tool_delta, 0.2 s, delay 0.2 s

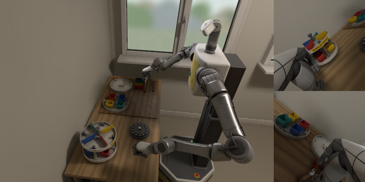R 108 971 1503, 0 100 0, -99 0 12, 16, tips 15 28 134, 16 73 136, 7 47 80, -11 43 72. L 36 978 670, -20 98 8, 90 21 -38, 12, tips 16 -31 122, 18 -72 124, 7 -47 80, -11 -43 71. Base. Camera 1129, 1 59 80, 100 -2 0

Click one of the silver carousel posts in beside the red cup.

R501500512500500500493t501505500i500494500m500501500r500500499 L500500500500500500499t500501500i500500500m500499500r500500500 B500500500
